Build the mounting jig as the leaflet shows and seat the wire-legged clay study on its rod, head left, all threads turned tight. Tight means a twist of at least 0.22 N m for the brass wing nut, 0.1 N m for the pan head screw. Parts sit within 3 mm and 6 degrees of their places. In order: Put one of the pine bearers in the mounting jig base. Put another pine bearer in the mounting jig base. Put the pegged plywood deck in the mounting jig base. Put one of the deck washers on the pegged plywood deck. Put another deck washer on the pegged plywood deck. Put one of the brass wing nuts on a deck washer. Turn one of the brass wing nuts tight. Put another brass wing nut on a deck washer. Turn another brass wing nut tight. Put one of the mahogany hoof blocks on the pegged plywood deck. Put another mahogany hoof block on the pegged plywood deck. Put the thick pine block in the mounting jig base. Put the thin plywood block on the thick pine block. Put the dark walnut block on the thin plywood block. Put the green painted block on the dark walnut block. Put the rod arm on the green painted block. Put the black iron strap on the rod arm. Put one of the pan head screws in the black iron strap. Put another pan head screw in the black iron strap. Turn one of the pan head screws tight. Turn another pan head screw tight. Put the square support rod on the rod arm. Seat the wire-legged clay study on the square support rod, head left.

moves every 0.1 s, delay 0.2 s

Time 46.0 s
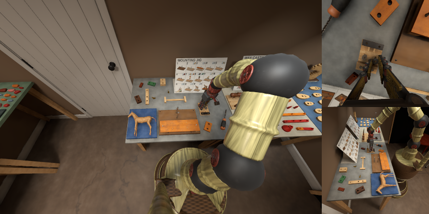C559 R583687362500600500405500468019e561543291 E500558

R476482455499508500500
R474486452499509500500
R475488453499509501500
R476491455499509501500
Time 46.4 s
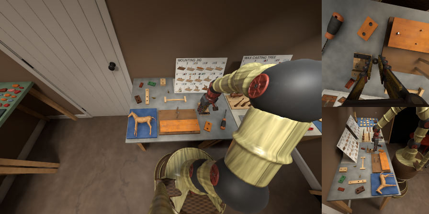C558 R573679343501600500402501481019e554535273 E500558

R479493459498508501500
R484498470498506501500
R491503482
R496505491499502501500
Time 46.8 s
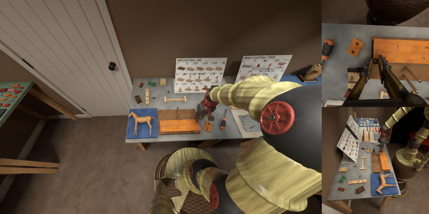C558 R565677329501600499400501490019e549532259 E500558

hold
hold
hold
hold
